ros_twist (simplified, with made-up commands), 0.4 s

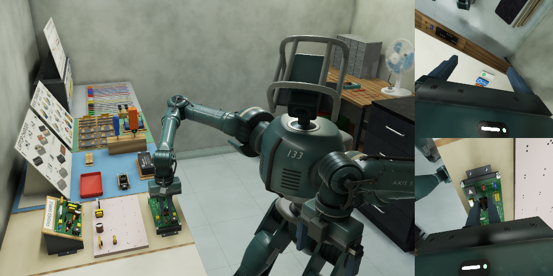R 373 -288 53, 0 0 -100, 96 -29 0, 17. L 350 366 317, 0 0 -100, 0 100 0, 110. Base. Camera 869 710 865, -51 -75 -43, -83 56 0

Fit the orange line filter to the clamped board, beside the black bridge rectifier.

right_twist: {linear: {x: -0.001, y: 0.002, z: -0.011}, angular: {x: 0.00, y: 0.00, z: 0.00}}
right_gripper: {position: 0.009}
left_twist: {linear: {x: 0.000, y: 0.000, z: 0.000}, angular: {x: 0.00, y: 0.00, z: 0.00}}
left_gripper: {position: 0.110}
cmd_vel: {linear: {x: 0.000, y: 0.000}, angular: {z: 0.000}}
